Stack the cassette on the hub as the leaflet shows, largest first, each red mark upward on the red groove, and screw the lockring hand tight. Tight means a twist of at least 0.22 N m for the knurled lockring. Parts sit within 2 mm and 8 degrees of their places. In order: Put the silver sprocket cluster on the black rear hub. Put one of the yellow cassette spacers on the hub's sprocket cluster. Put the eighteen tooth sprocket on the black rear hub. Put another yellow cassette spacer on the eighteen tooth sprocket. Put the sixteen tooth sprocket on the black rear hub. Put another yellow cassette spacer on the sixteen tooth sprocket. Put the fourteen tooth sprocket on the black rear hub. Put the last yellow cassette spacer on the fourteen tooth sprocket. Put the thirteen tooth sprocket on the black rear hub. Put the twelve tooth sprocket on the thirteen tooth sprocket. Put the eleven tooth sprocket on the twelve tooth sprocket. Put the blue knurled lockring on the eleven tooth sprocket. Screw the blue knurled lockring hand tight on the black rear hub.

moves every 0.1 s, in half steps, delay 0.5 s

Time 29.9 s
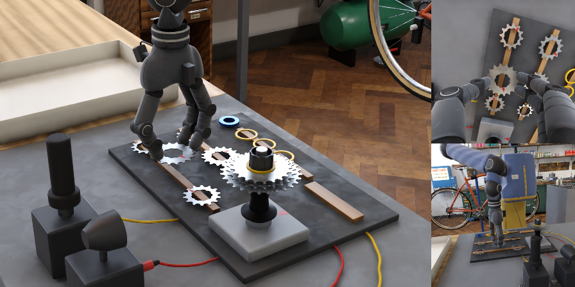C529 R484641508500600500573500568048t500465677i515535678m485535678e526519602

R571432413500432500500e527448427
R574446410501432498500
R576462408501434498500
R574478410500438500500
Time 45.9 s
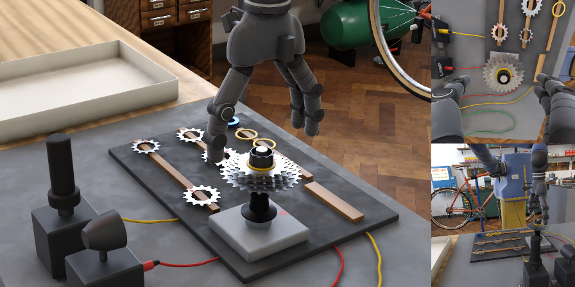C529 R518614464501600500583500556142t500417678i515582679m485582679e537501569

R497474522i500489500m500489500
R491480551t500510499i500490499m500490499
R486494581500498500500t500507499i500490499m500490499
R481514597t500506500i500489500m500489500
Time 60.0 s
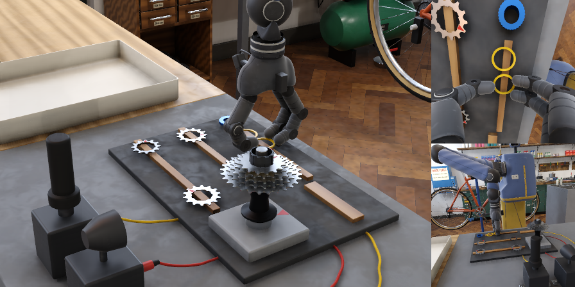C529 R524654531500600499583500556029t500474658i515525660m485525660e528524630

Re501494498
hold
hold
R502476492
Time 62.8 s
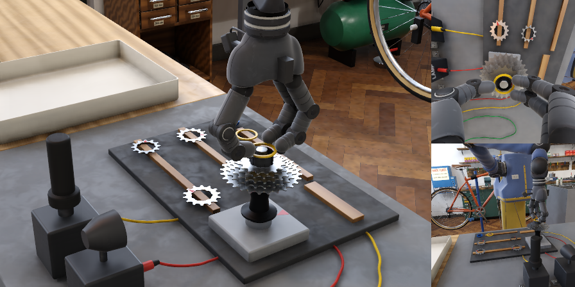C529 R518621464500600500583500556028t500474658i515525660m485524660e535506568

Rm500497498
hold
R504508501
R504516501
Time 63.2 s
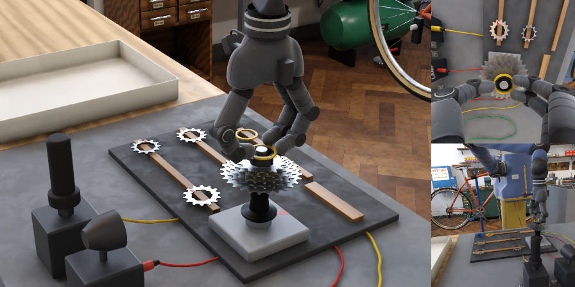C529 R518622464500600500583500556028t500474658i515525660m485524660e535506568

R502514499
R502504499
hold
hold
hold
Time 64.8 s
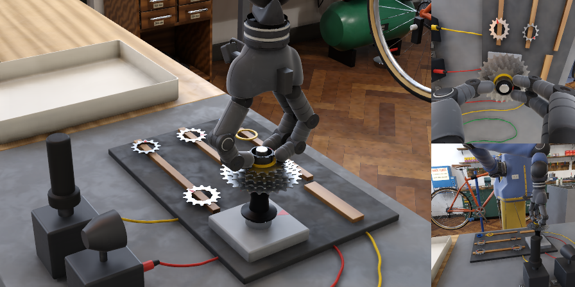C529 R518625464500600500583500556032t500472659i515527660m485526660e535508568

R502490501
R502480501
R504462499
R504448499
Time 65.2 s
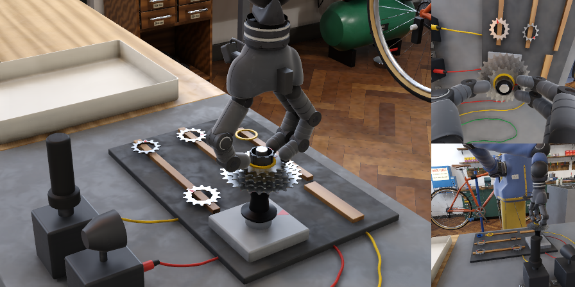C529 R518625464500600500583500556045t500465659i515533660m485533660e535508568

R504452499e509478499
R502468501e507484496
R502484499
R502494499
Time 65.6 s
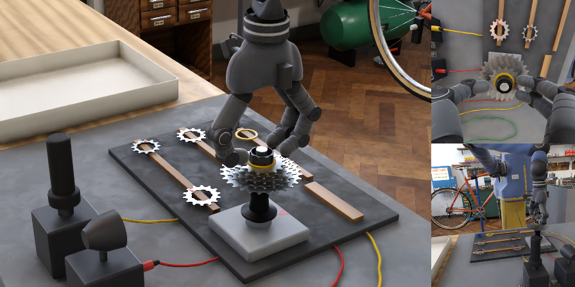C529 R517622464500600500583500556046t500465659i515533660m485533660e535507568

hold
hold
hold
hold
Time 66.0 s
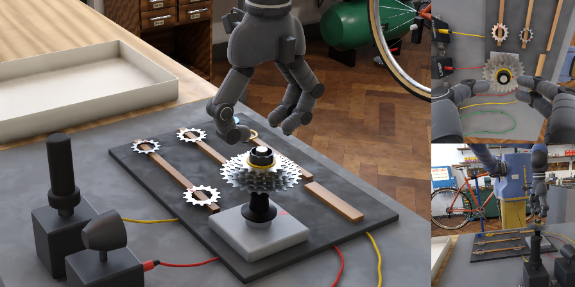C529 R518614464500600500583500556046t500465659i515534660m485533660e537502569

hold
R504496499
hold
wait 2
Rt500498502i500502502m500502502
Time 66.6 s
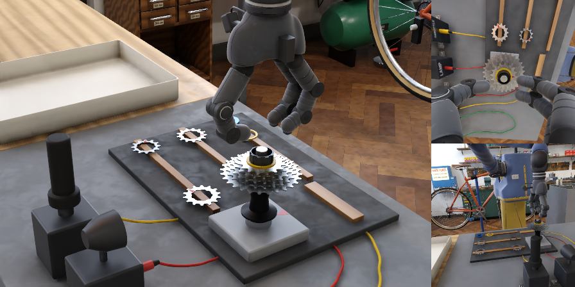C529 R518614464500600500583500556046t500465659i515534660m485533660e537501569

Rt500490511i500514512m500514512
Rt500471519i500535519m500535519
Rt500454516i500543515m500543515
Rt500461507i500535506m500535506
Rt500479500
Rt500488497i500512498m500511499
Rt500493498m500507499
hold
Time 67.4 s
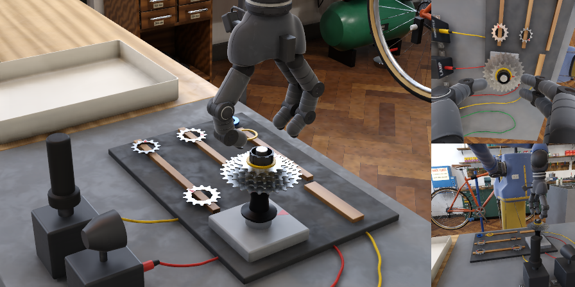C529 R518614464500600500583500556075t500452671i515550673m485550673e537501569

R504494501t500504500i500496500m500496500
R501480504t500513500i500488500m500488500
R492464512500498500500t500512500i500488500m500488500
R473462534500496500500t500510499i500489499m500490499
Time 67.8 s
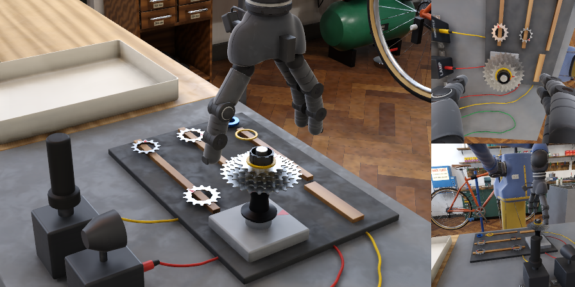C529 R518614464500600500583500556151t500413678i515586679m485586679e537501569

R453474557500496500500t500506500i500489500m500489500
R439508569500496500500t500506500i500489500m500489500
R438546571500496500500t500505500i500488500m500488500e480528544
R449576558500496500500t500506500i500488500m500489500e477542533
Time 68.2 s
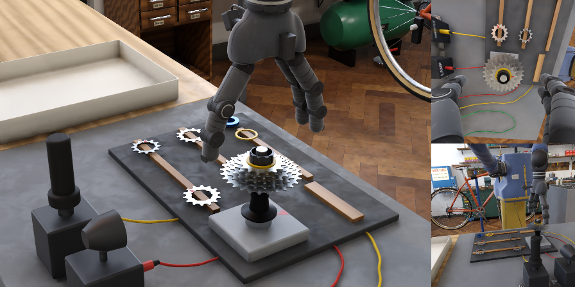C529 R518612465500600500583500556147t500415677i515584679m485584679e537501569

R464590543500496500500t500507500i500488500m500489500e476552522
R476596530501494502500t500508500i500488500m500488500e478556510
R485590521t500509500i500488500m500488500e481556500
R495576509499496502500t500509500i500488500m500488500e486546498
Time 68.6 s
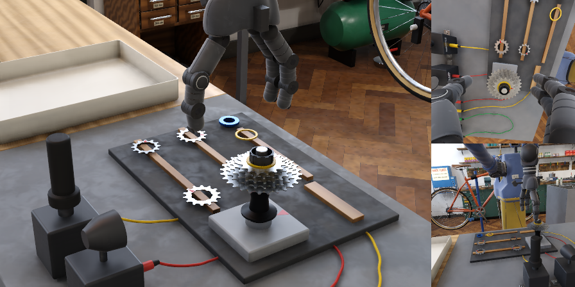C529 R508608475500600500581500559121t500426677i515569678m485570678e535499579

R500562506t500509500i500488500m500488500
R501544502t500509500i500488500m500488500
R501528502t500509500i500488500m500488500
R502512501t500511500i500495500m500490500
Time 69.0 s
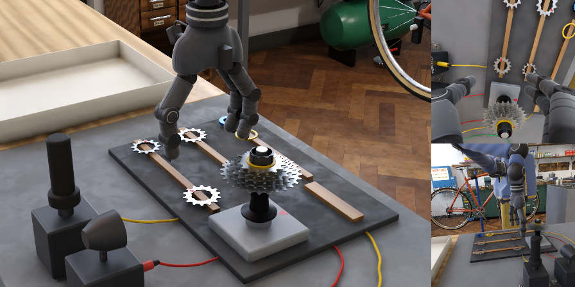C529 R498628486501600500579499562098t500434677i515554678m485556678e531509585

Rt500512500i500495500m500495500
Rt500512500i500497500m500497500
Rt500512500i500497500m500498500
Rt500504499i500495499m500495499
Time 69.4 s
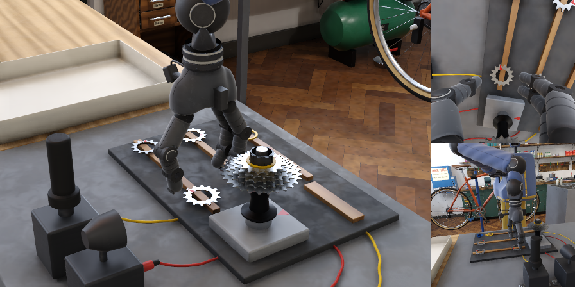C529 R497643488501600500578499563073t500445677i515540678m485541678e528517584

R502504499500498500500t500503500i500499500m500499500
R502518501t500504499i500497499m500497499
R502524501t500510498i500494499m500494499
R502518501t500502500i500501500m500501500
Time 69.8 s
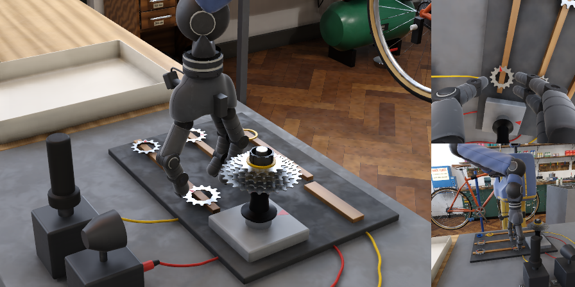C529 R497645488500600500578500563051t500459677i515533678m485532678e528518584

R504508499m500503501
Ri500505501m500505501
Rt500496501m500505501
Rt500496501m500505501
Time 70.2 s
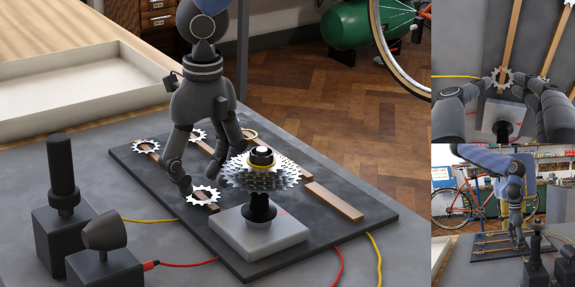C529 R497647488500600500577500564041t500466677i515530678m485529678e528519584

Rm500506501
R504500501t500496501i500499500m500506502
R505498504m500506502
R506494502t500499500m500501500
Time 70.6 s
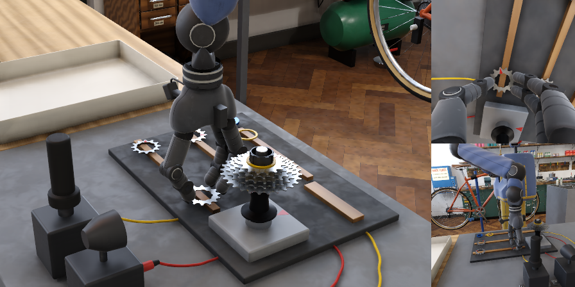C529 R497649487500600500577500564036t500470676i515529677m485528677e527521584

R504496501t500501500m500498499
R504500501
hold
R502498499t500501500i500501500m500499500
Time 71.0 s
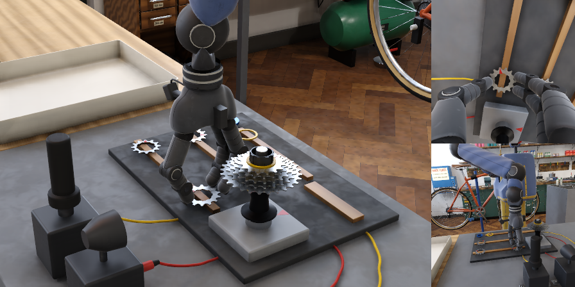C529 R497650488500600500577500564043t500467677i515531678m485532678e527521584

hold
Rt500501500
Rt500505500m500496500
hold
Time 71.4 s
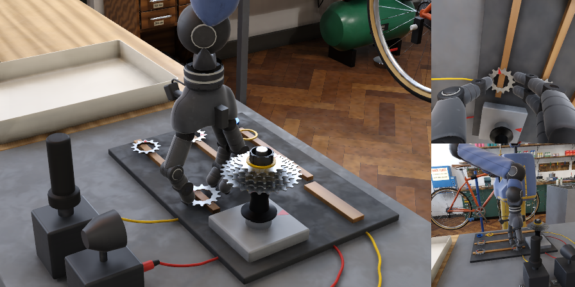C529 R497650488500600500577500564042t500467677i515530678m485532678e527521584

Rt500505500m500500501
R502496501t500502499i500498500m500499500
R502494501t500506498i500495499m500495499
R504490501t500511496i500492498m500491497
R504484499t500511497i500492498m500492498
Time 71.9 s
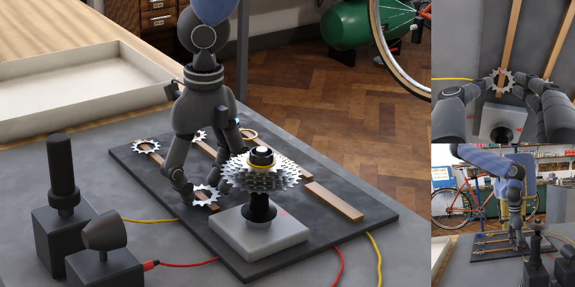C529 R497650488500600500577500564040t500468677i515531678m485530678e527521584

R502478499t500510497
R502470501
R502460501
R504462499e505482497
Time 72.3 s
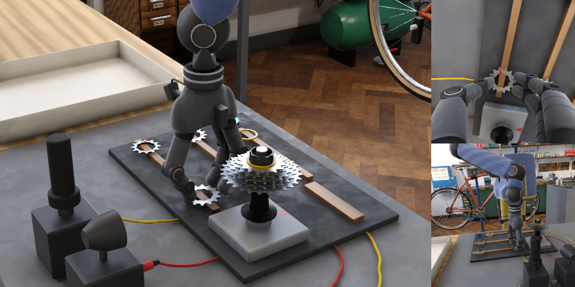C529 R497650488500600500577500564035t500472676i515530678m485529678e527521584

R504480499
hold
hold
hold
